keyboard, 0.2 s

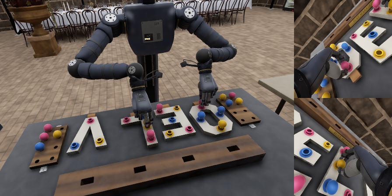R -30 486 526, 0 100 0, 23 0 -97, 24, tips 15 28 124, 24 66 125, 6 67 125, -10 44 56, -22 41 51. L 249 487 649, 1 100 0, -5 0 100, 23, tips 14 -29 124, 25 -67 126, 6 -67 125, -10 -43 56, -22 -42 51. Base. Camera 553, -3 57 82, 100 6 0

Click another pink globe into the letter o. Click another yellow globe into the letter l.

R> f4 x15 thumb -1 -9 3 index 2 3 1 middle 0 3 0 L> f3 x14 thumb -1 18 7 index 2 -10 3 middle 0 -9 4
